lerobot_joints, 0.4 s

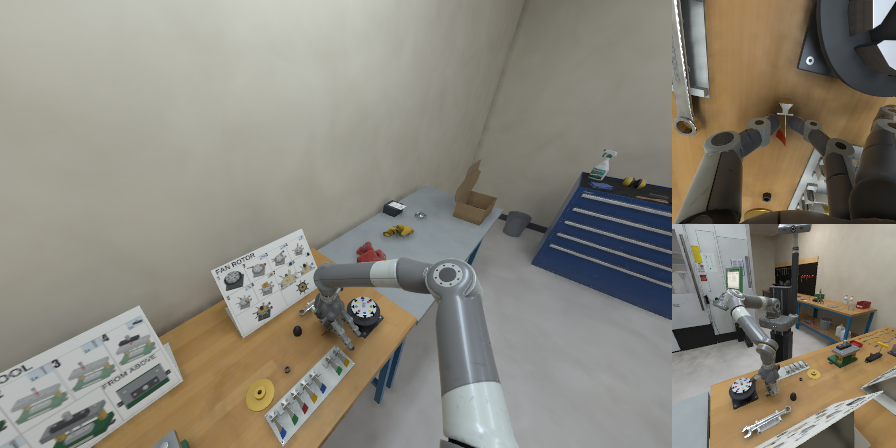R joints 8 72 61 91 131 -74 28, 570 313 32, 0 0 -100, -40 -92 0, 10, tips 0 -17 175, 30 122 159, 0 16 178, -30 124 158. Torso joints 848. Base. Camera 28 175 879, 82 17 -54, 20 -98 0
{"j1.pos": 7.8, "j2.pos": 71.7, "j3.pos": 61.3, "j4.pos": 91.1, "j5.pos": 131.0, "j6.pos": -73.8, "j7.pos": 27.8, "grip.pos": 7, "thumb_x.pos": 0.0, "thumb_y.pos": -17.3, "thumb_z.pos": 175.5, "index_x.pos": 30.3, "index_y.pos": 122.0, "index_z.pos": 159.4, "middle_x.pos": 0.0, "middle_y.pos": 16.0, "middle_z.pos": 178.4, "ring_x.pos": -30.3, "ring_y.pos": 123.8, "ring_z.pos": 157.8, "t1.pos": 848.4, "forward.pos": 0.0, "left.pos": 0.0, "turn_left.pos": 0.0}

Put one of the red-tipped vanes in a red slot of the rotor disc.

{"j1.pos": 7.8, "j2.pos": 71.7, "j3.pos": 61.3, "j4.pos": 91.1, "j5.pos": 131.0, "j6.pos": -73.8, "j7.pos": 27.8, "grip.pos": 0, "thumb_x.pos": 0.0, "thumb_y.pos": -9.2, "thumb_z.pos": 176.2, "index_x.pos": 30.3, "index_y.pos": 124.5, "index_z.pos": 156.8, "middle_x.pos": 0.0, "middle_y.pos": 6.5, "middle_z.pos": 178.6, "ring_x.pos": -30.3, "ring_y.pos": 125.4, "ring_z.pos": 156.9, "t1.pos": 848.4, "forward.pos": 0.0, "left.pos": 0.0, "turn_left.pos": 0.0}
